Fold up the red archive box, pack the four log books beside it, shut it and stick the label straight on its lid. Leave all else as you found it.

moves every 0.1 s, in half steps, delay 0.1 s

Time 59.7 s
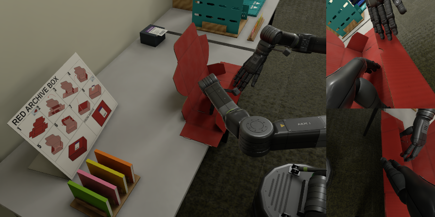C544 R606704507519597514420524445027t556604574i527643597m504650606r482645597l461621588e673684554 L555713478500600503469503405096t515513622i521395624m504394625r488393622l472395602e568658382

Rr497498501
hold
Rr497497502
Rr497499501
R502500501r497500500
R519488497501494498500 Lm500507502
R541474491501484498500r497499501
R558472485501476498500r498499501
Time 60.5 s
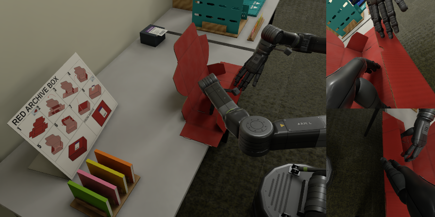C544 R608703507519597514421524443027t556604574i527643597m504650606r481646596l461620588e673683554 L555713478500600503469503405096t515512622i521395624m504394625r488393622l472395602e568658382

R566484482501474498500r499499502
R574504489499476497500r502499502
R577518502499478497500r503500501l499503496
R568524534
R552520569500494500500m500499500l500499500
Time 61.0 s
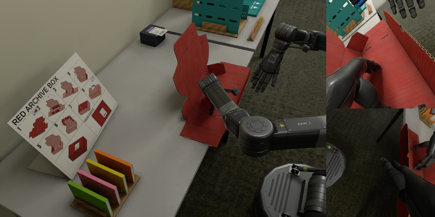C544 R625702505516597518434524429027t556604574i527643597m504650606r482645598l460621588e684682558 L555713478500600503469503405096t515512622i521395624m504394625r488393622l472395602e568658382

R540514592m500503496l500502497
R533512598
R531510599
R530510595
R521506565
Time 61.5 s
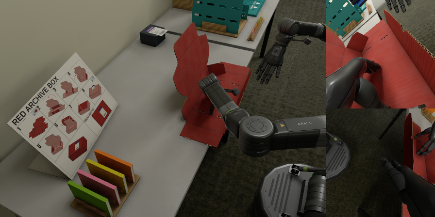C544 R634706528516597518435524428027t556604574i527643597m504650607r482645598l461621588e708675562 L555713478500600503469503405096t515512622i521395624m504394625r488393622l472395602e568658382

hold
R498500504 Lm499507501
hold
hold
hold
hold
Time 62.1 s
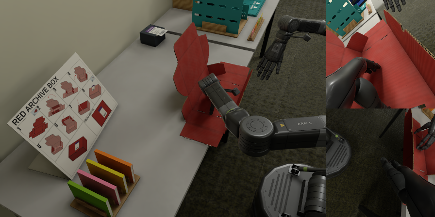C544 R637707534516597518435524428027t556604574i527643597m504650607r482645598l461621588e715671562 L555713478500600503469503405096t515512622i521395624m504394625r488393622l472395602e568658382

R500500496
hold
hold
Lm500506502
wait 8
R479494515501496498500
R460490533501492498500
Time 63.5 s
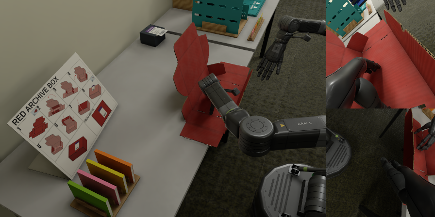C544 R637707534516597518435524428027t556604574i527643597m504650607r482645598l461621588e715671562 L555713478500600504469503405096t515512622i521395624m504394625r488393622l472395602e568658382

R449488544501490498500
R449488544501490498500
R447484539503490499500
R443482533505492498500
R439480522505492498500
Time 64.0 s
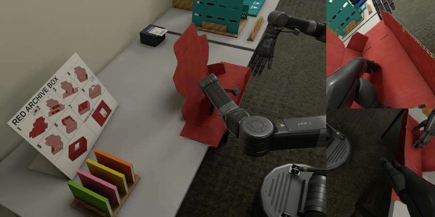C544 R626704543516597520441525423027t556604574i527643597m504650606r483645598l461621588e702675562 L555713478500600503469503405096t515512622i521395624m504394625r488393622l472395602e568658382

R434482514505492498500
R432484502505492498500
R433486494505492498500r498501499
R436486482505490498500
R438486472505490498500r499501498 Lm499506501
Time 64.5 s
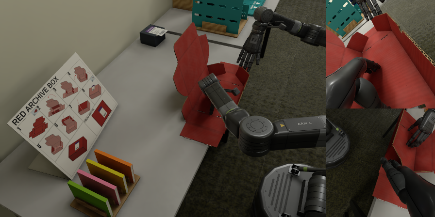C544 R611700546516596524447529420027t556604574i527643597m504650606r483644598l461621588e683676560 L555713478500600503469503405096t515512622i521395624m504394625r488393622l472395602e568658382

R444488462506488496500r499500499e433482483
R450488453508488497500r499501498e444470488 Le500502500
R460490449508486497500m500504495r500501499e451472487
R469492450507486499500m500505494r501500500
R484496465m500504494
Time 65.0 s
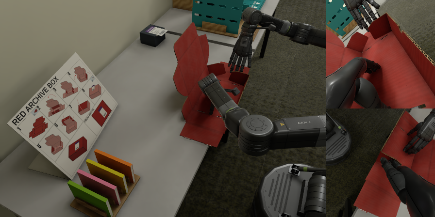C544 R598697538516594531457535417027t556604574i527643598m505650607r481645597l461621588e667671556 L555713478500600503469503405096t515512622i521395624m504394625r488393622l472395602e568657382

R493498484m500499500
R499500497500500500500i500502498m500499500l500499501
Rm500499500l499502497
Ri500502498m500505493 Lm499505502
hold
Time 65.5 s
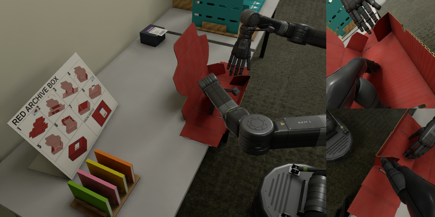C544 R596697534515593533460537416026t556604574i527643597m505647609r482645597l461619590e664671555 L555713478500600503469503405096t515512622i521395624m504394625r488393622l472395602e568657382

hold
R508494516i501502497
R517490533i501501498e522484515
R522488546m500499500e531472524
R521490543498500499500m500503496l500502497e528476520 L500520494
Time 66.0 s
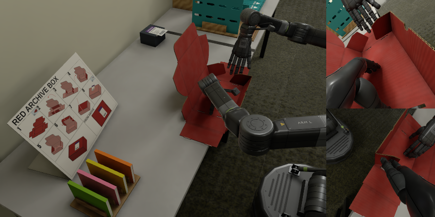C544 R597696537515593533460537416028t556604574i527644595m505650606r482645597l460621588e666670556 L555713478501600503469503405096t515512622i521395624m504394625r488393622l472395602e568657382

R512492529490500503500i500500501 L500502494
R503494514482500508500 L500478494498498499500
R498494504478498511500i499499502 L506446496500486500500
R500494500478498512500i499500500 L515418500502474501500t501501501m500501500
R503494499476500512500i500501499 L522410500504466502500t502503501m501496499
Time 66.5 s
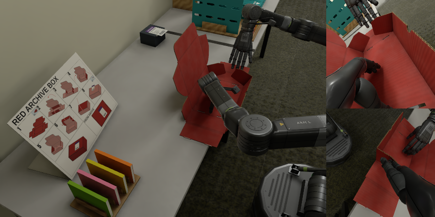C544 R599695543511597523459525412027t556604574i527644596m505650607r482645597l461620588e673669559 L555707478501600503474503403096t513507623i521395624m503398627r488393622l472395602e568652379

R502496501476500512500 L523420501504462502500t502503500e505436476
R499498502477500510500 L523440501504460502500t501502500e507440479
R497498501477498510500 L523460501504460502500e508446482
R497500501477500510500 L525480497503460499500
R497498501477500510500 L526486495504460500500
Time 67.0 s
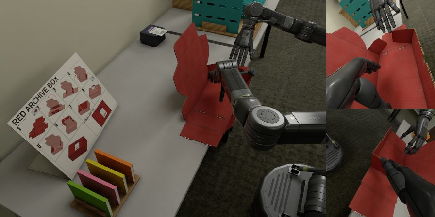C544 R599694543502600504458505409028t556604574i527645595m505650606r482645597l461620588e676671560 L560693478498600505503505400096t515511623i521395624m504394626r488393622l472395602e569640374

R499498502477500510500 L526494495504460502500
R500496500476498512500 L528498496504460502500
R500498500476498512500 L528502496504458500500
R499498502477500510500 L526502495504460500500e501490513
R497500501477500510500 L526502495504460502500e500492522
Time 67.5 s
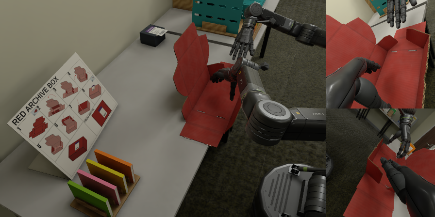C544 R598694542492598482460480411028t556604574i527645595m505650606r482645597l461620588e679676559 L566691478495600508539509409096t515512623i521395624m504394626r488393622l472395602e570633374

R498498499477500510500 L526502495502460501500e498494525
R498500499478498511500 L528504496504460502500e498496532
R500498500478498511500 L528506496504460502500
R500500500476500512500 L526512495504460502500
R500498500476500512500 L525520497504460500500
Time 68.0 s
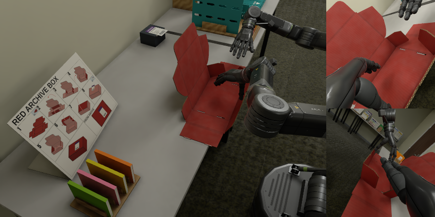C544 R597694542485592465463462415028t556604574i527645595m505650606r482645597l461620588e679679558 L572693477491599508565512425096t515512623i521395624m504394626r488393622l472395602e570632379

R497500501477500510500 L520540498502466501500
R498498499477498510500 L516558498502476501500
R498500499477498510500 L508576497e494542530
R498500499477500510500 L504578495500496500500t501500500e495544517
R498500499477500510500 L502572496e497542514
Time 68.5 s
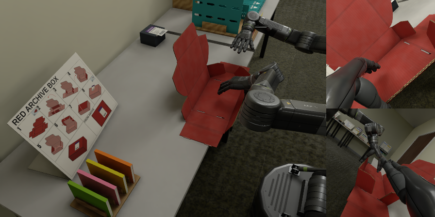C544 R596693542477581446468442425028t556604574i527645595m505650606r482645597l461620588e679684556 L576703477489599508581514443096t514512623i521395624m504394626r488393622l472395602e569639389

R498498499476500512500 L502560496e497540512
R498500499477498510500 L501546498e498530510
R496500498478498511500 L501530498
R497498497486500507500 L502522496
hold
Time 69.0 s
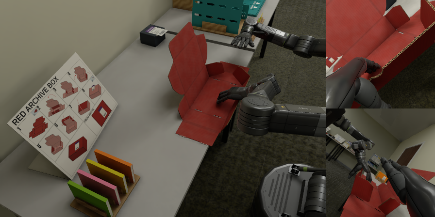C544 R595693542471566431474425439028t556604574i527645595m505650606r482645597l461620588e677688553 L576715477487599509581516443096t515513623i521395624m504394625r488393622l472395602e568646391

Lm501501501
hold
hold
Lm501501502
Rt509494503i499496504m500503496
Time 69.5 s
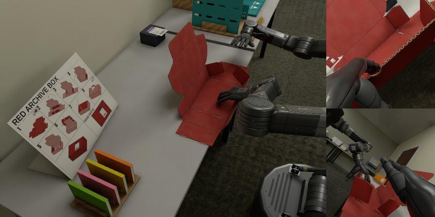C544 R595693542470564430475423441028t556604574i527645595m505650606r482645597l461620588e676689552 L576716477485598510581518444096t515513623i521395624m504393624r488393622l472395602e568647391

Rt522470519i497485515m500492506r501495505l500500499
Rt516441537i496474522m499475515r503486513l503497503 Li501499499
Rt483418545i496473520m499467516r504472520l506492508 Lm501501502
Rt446416531i497476514m500471509r503476515l509489509 Lm501502503
Rt446444513m500485503r502484508l507493506 Li500497499
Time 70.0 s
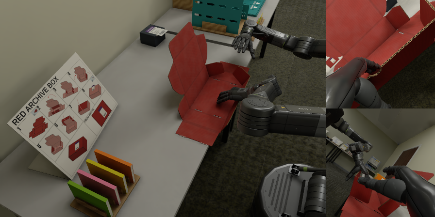C544 R595693542470564430475423441071t563532619i522616620m504619624r486623615l466613596e676689552 L576716477485598510581518444096t515513623i521396625m504393624r488393622l472395602e568647392

Rt469470499m500491500r501488505l504495504
Rt489488497l502496503
Rt494495498 L499516497495500491500
Li499500500
R510506502497506501500t497505501i500490501m500494500r500494500l500496502 Li500501500
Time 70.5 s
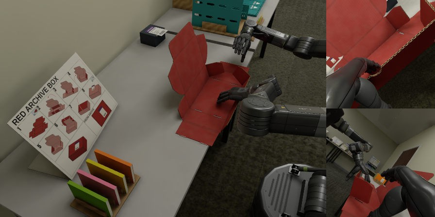C544 R595693542470564430475423441096t517488623i521606624m504606625r487607622l472605602e676689553 L576716477485598510581518444096t515513623i521394624m504394625r488393622l472395602e568647392

R531516504493518506500t499511501i500485501m500489500r500489500l500492504
R549526507488530508500t500516501i500486500m500487500r500489500l500493504 Lm501501502
R556530506488536508500t500513500i500488500m500488500r500489500 Li500499500
R556530506488536508500t500512500i500487500m500488500r500489500l501494503
R554530505487534510500t500513500i500487500m500488500r500489500l501492503
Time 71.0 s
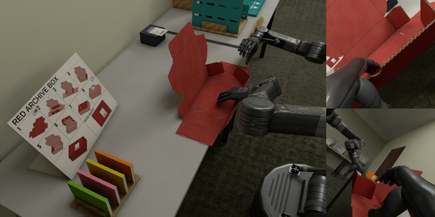C544 R604698543453558433468418452067t515505624i521586625m504590625r487591622l472596607e693696552 L576716477485598510581518444096t515513623i521394624m504394626r488393622l472395602e568647392

R552530504487534510500t500513500i500489500m500488500r500488500l500491502e596544457 Lm502501501
R550534503488534508500t500510500i500495500m500489500r500488500l500489501e586552443
R539550501491528507500t500502500i500497500m500495500r500495500l500488500e556558432
R518576499494518504500t500502500m500496500r500495500l500490500e520554441
R492574499497508503500m500499500l500495500e487538462
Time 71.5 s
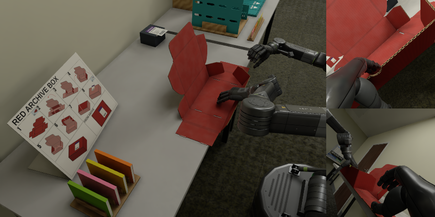C544 R615707545432548444464412469039t515519624i521573625m504574625r487576622l473578609e716707541 L576716477485598510581518444096t515513623i521394624m504393625r488393622l472395602e568647392

R469546502t501512498i500494499m500497499
R460512507500500500500t500501500i500499500m500499500
R459496509t500508499i500496500m500497500 Lm501502502
R471482508t499496501i500503501m500501501
R483466504500498500500
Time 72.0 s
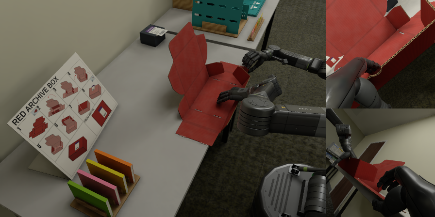C544 R608715546431547445464412471028t515527624i521569625m504571625r487573622l473575609e710712537 L576716477485598510581518444096t515513623i521394624m504393625r488393622l472395602e568647392

R491454501499496502500
R492448499497496503500t500498500
R487452495497494503500t500499500
R483452495497494503500e485486515 Lm501503501
R474452494497492501500 L498514495494506489500m501504501
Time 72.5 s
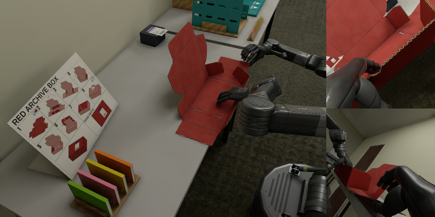C544 R606704546432545442466410471037t515520625i521572626m504573626r487573622l473575609e706711540 L576716477485598510581518444096t515513623i521394624m504392625r488393622l472395602e568647392

R469452492497488501500 L495510491489514485500m501505501
R462452487497484503500 L492508488486522481500
R460454486498484504500t500502500 L490508487484526481500m501506502
R459456483496484505500t500503500 L491508485484526481500
R457458482496484505500t500503499 L493508486482524480500
